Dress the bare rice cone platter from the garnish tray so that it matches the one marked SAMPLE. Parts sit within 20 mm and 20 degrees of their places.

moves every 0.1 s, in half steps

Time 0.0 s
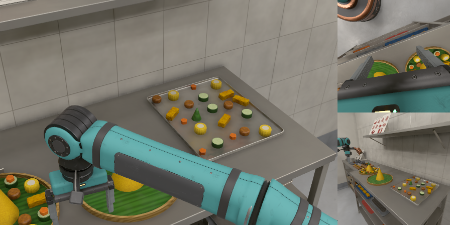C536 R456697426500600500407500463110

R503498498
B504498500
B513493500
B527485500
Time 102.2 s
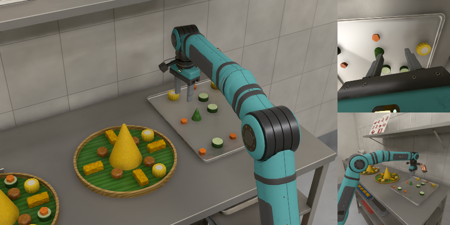C536 R519737606500600499437500577054

R585502609502504499500
R587502607
R584502607
R584504607503502500500
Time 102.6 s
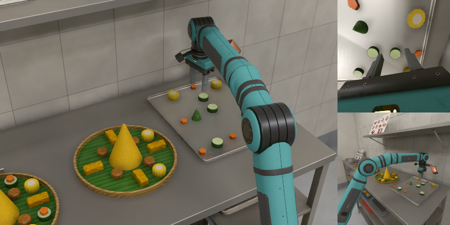C536 R533737624500600500438500578054

R584506607500504500500
R580510602
R575514594500504500500
R557522574
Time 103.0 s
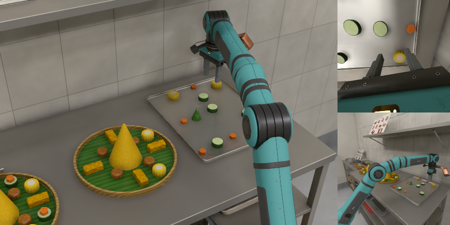C536 R547739642500600499439500580054

R536526545502504499500
R517524520
hold
R502504499
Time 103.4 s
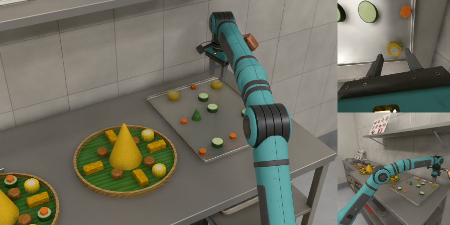C536 R552743648500600500441500581054

hold
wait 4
R498496497
R495496496
hold
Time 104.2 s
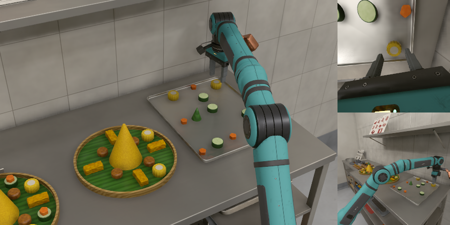C536 R552744648500600500441500581054

hold
hold
hold
R499512496
R499526496
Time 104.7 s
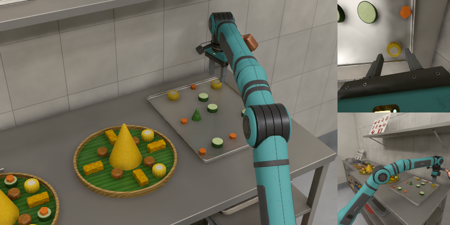C536 R552744648500600500441500581054

R499538498
R499538498500500500497
R499530498500500500496
R500520497
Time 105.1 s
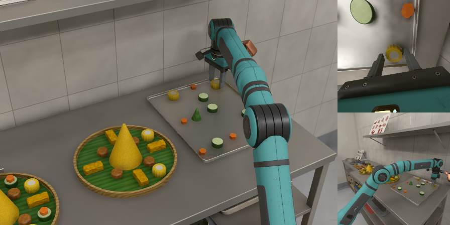C536 R552750648500600500441500581050

R500508497501500502497
hold
hold
R498496497502500499497
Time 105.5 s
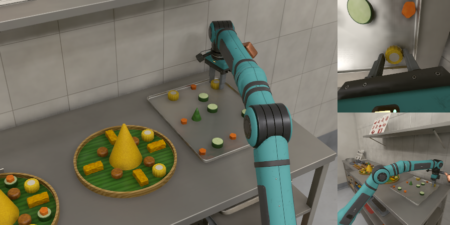C536 R552752648499600500441500581047

hold
R498496497500500500497
R499496498500500500500
R499498498500500500497
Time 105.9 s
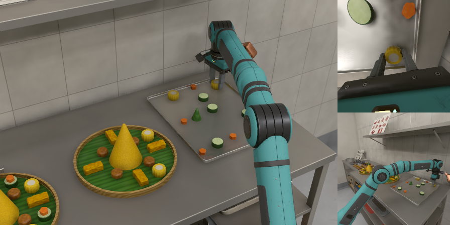C536 R552752648500600500441500581041

hold
hold
hold
R500478497500498500500
R501458494500496500497
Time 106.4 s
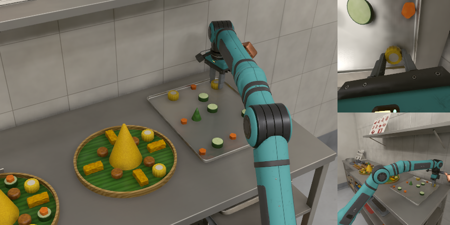C536 R552752648500600500441500581039

R502426479500484500496
R502408459500472500508
R501408424500462500500
R498422397500460500500
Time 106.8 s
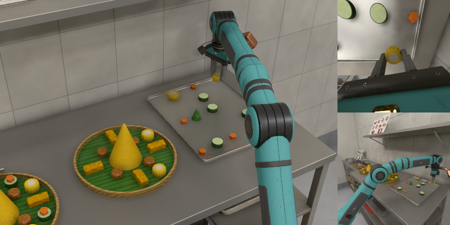C536 R552739643500600500431500572038

R484444375500460500500
R465460369500460500500
R443474373500458500500
R426482380500458500500
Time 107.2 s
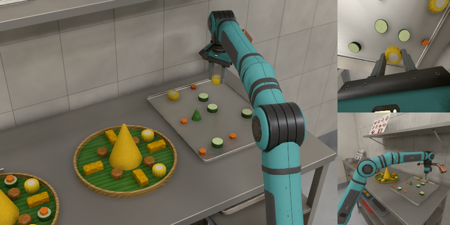C536 R548731622500600500416500554039

R411488389500458500500
R403492395500458500500
R394496404500458500500
R391498409500460500500
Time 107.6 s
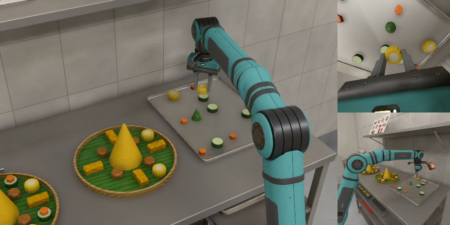C536 R532730605500600500405500531039

R387500414498460501500
R384502417498460501500
R382502421498458501500
R380504425501458502500
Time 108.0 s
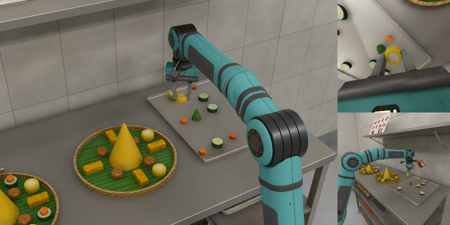C536 R513731591500600500400500508039

R378504426501458502500
R379506428501460502500
R379506428498460501500
R378508429498460501500
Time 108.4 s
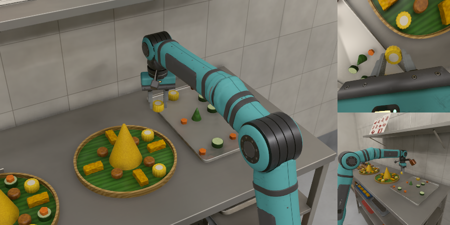C536 R492732579500600501401501484039

R377510432498458501500
R377510432498458501500
R377512432498458501500
R378514433500460503500
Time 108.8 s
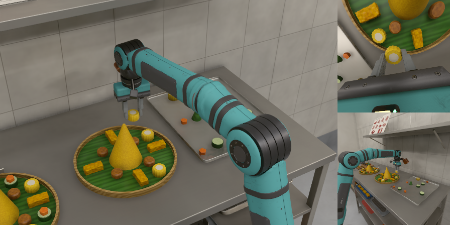C536 R471734568501600500408500460039

R378520433501460502500
R382524435501460502500
R392534441500458500500
R409544451498460501500
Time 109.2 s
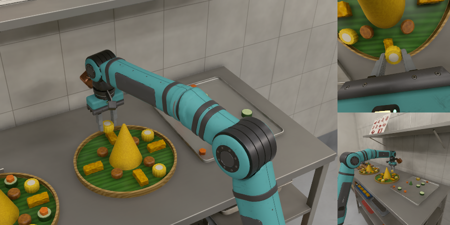C536 R451739558501600501420501440039

R438556466498468501500
R465558479498478501500
R487548490
R496534495
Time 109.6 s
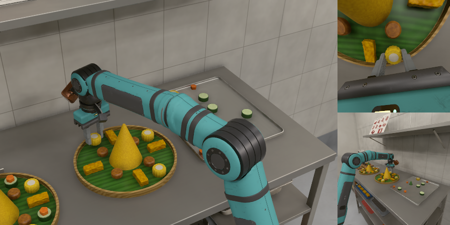C536 R442748553501600500431500428039

hold
hold
hold
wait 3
R506498501
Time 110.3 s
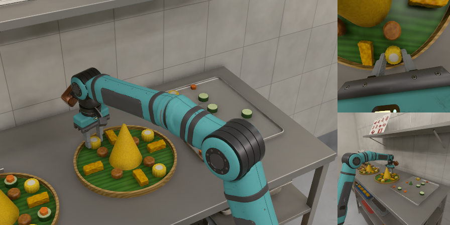C536 R442751553500600500431500428039

hold
R506496501
hold
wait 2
R503498500501500502511
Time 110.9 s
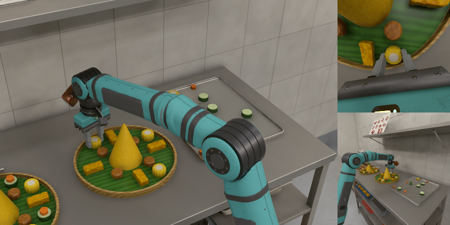C536 R442751554500600500431500428039

hold
hold
hold
hold
hold
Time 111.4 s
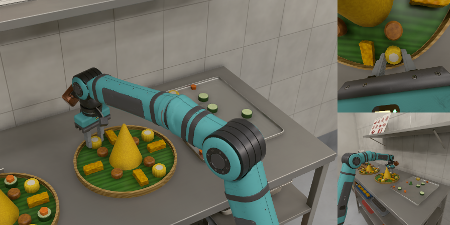C536 R442751554500600500431500428042

hold
hold
R503490498
R503474498500498500500
R504448499500494500500
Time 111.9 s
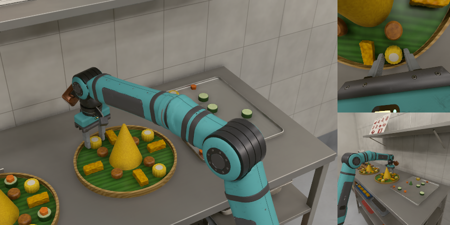C536 R442750554500600500431500428050

R506412501500484500500
R517388503500474500504
R537382510500468500500
R565398517500466500500
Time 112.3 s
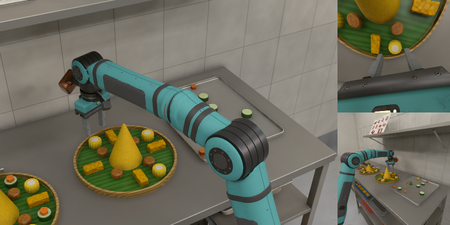C536 R444734554500600500440500420054

R596428529500466500500
R616458536500466500500
R626484543500466500500
R628498549500464500500
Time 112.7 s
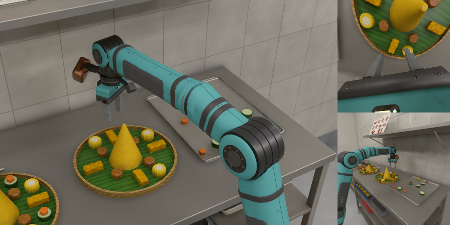C536 R461725560500600500457500410054

R626508556500464500500
R623512566500466500500
R616518573499466498500
R609520584499466498500
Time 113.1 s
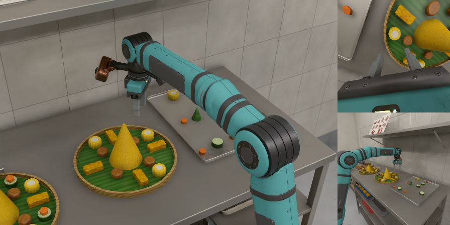C536 R482727570499600500477500403054

R599520594500466500500
R587520605502466499500
R574520614502466499500
R564520620502466499500
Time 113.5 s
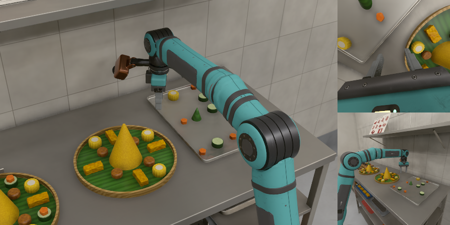C536 R497731586500600500497500400054

R553522625500466500500
R545522628500466500500
R536524630500466500500
R532526628502466499500
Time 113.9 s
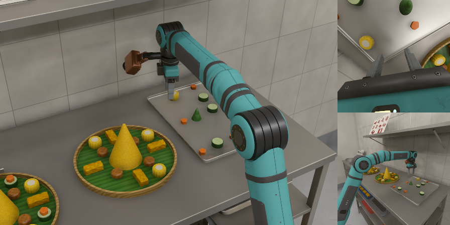C536 R505735608500600499517499401054

R525530618502466499500
R521532596502466499500
R514534562500464500500
R508528531500470500500
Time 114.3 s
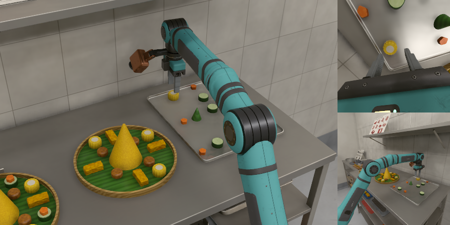C536 R509741625500600499536499407054

R503516510501480502500
hold
hold
R500498497502500499500
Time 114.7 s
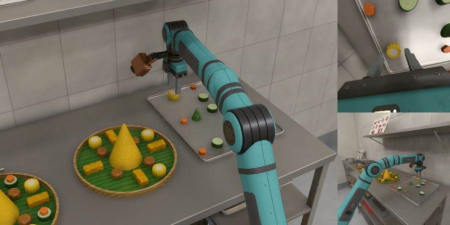C536 R509743627499600500544500410054

hold
hold
R500508497500500500500
R502522499
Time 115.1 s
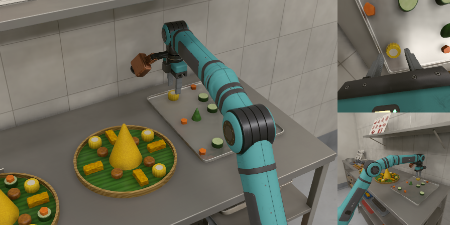C536 R509744627500600500544500410054

R502530499
R502532499500500500497
R500524497500500500496
R500516497500500500497
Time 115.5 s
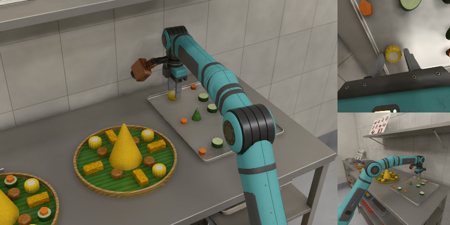C536 R509749627500600500544500410050

hold
hold
hold
R499498498500500500497
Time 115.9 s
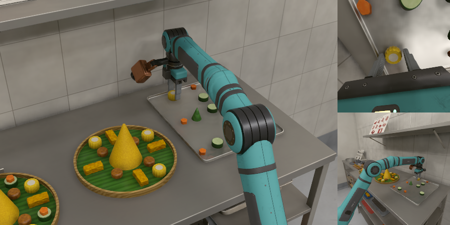C536 R509750627500600500544500410048

R499498498500500500496
R499498498500500500497
hold
R502496499500500500497
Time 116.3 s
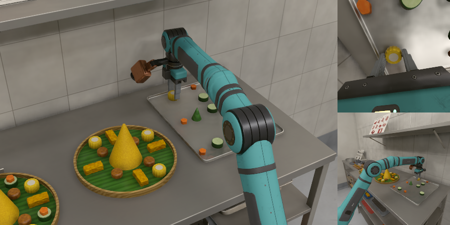C536 R509750627500600500544500410042

hold
R502496499500500500497
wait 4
R500498497
R499498496
hold
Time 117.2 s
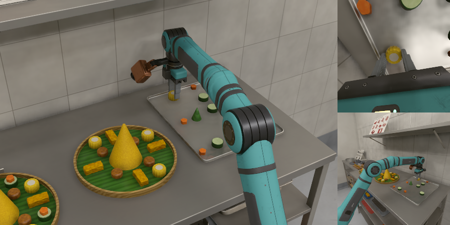C536 R509750627500600500544500410038

hold
hold
R499480498
R496460495
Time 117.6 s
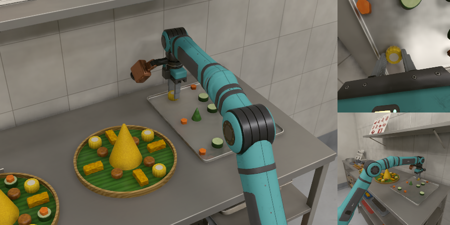C536 R509749627500600499544499410038

R483438477500496500500
R466428458500490500500
R443436430500486500500
R426450410500486500500
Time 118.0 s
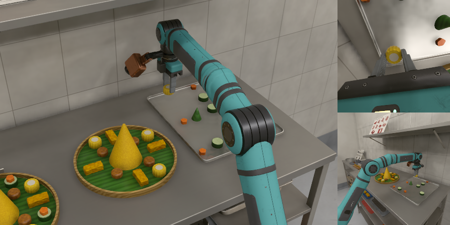C536 R503739620500600500549499413038

R417468397500486500500
R413478393500488500500
R412486391500486500500
R412488391500486500500
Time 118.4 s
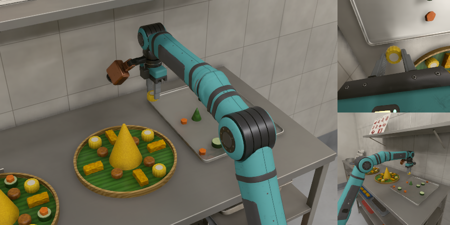C536 R488736602501600500556500417038

R412490391501486502500
R414490390500488503500
R415492389498488501500
R417492387498486501500
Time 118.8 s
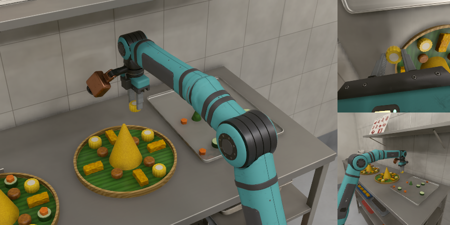C536 R473735584500600500562500421038

R420494388500486500500
R421494387500486500500
R424494384498486501500
R425496381498486501500
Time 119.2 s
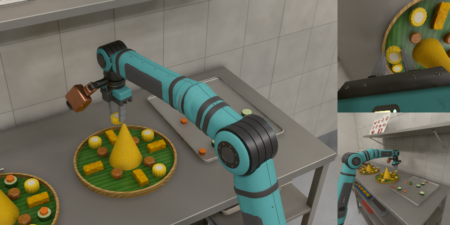C536 R459734566501600500568500427038

R431494380498488501500
R436496376498488501500
R444496374498488501500
R455496369498486501500
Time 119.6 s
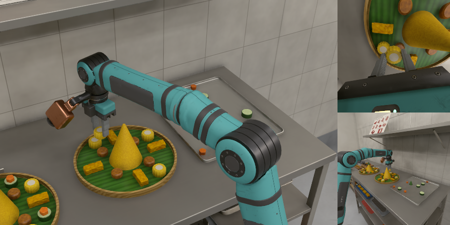C536 R449734548501600500573499431038

R473496366500486500500
R491496363501486502500
R516504367500486503500
R536512374498486501500
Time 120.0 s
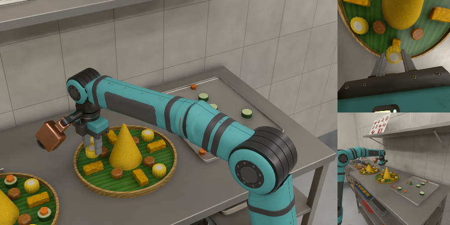C536 R446735523500600500579500438038

R544532395498486501500
R542550422498488501500
R529562451498490501500
R517562475
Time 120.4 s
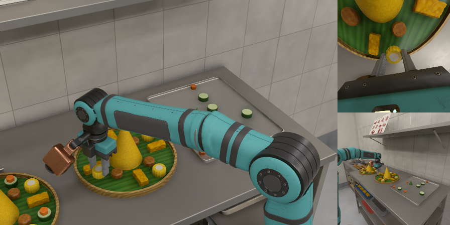C536 R452743510500600500583500444038

R507548490
R503534498500498500500
hold
hold
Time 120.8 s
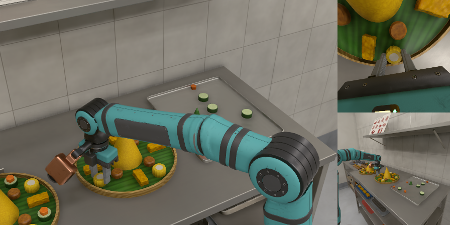C536 R452749509500600500583500445038

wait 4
R504498499
hold
hold
hold
R503496500500500500512
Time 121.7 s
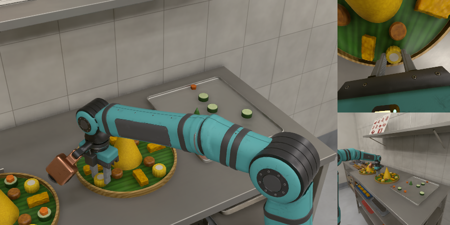C536 R453749509500600500583500445038

hold
hold
R502498499
R502494499
R502480499
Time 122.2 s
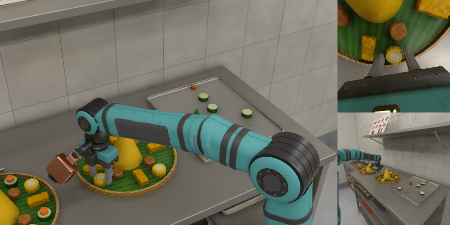C536 R453749510500600500583500445050

R504460499
R520438503500498500500
R542424506500496500503
R576434516500496500500
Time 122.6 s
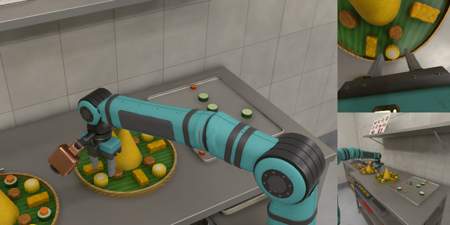C536 R456740510500600500584500446053

R607452520500496500500
R626472526500496500500
R634486530500494500500
R635494535500494500500
